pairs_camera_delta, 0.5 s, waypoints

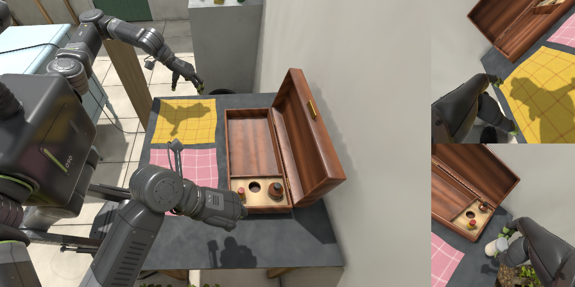R 19 169 516, 7 59 81, 100 -5 -5, 29, tips 15 24 124, 25 67 125, 7 68 125, -10 41 57, -22 41 52. L -120 -226 902, 4 59 81, -99 -10 12, 96, tips 15 12 123, 24 -105 124, 6 -106 125, -10 -40 66, -22 -39 59. Base. Camera 670, -4 -59 -81

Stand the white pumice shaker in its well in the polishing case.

R: position x=+75 y=-75 z=+48 rotation rx=-0.1 ry=+0.0 rz=+0.0 grip=-15 thumb thumb_x=+2 thumb_y=+19 thumb_z=-5 index index_x=-2 index_y=-10 index_z=-3 middle middle_x=+0 middle_y=-10 middle_z=-3 ring ring_x=+0 ring_y=+1 ring_z=-1 little little_x=+0 little_y=+0 little_z=+0 | L: position x=+0 y=+0 z=+0 rotation rx=+0.0 ry=+0.7 rz=+0.4 thumb thumb_x=+0 thumb_y=+0 thumb_z=+0 index index_x=+0 index_y=+0 index_z=+0 middle middle_x=+0 middle_y=+0 middle_z=+0 ring ring_x=+0 ring_y=-1 ring_z=-1 little little_x=+0 little_y=+0 little_z=+0 | base forward=+0 left=+0 turn_left=+0.0
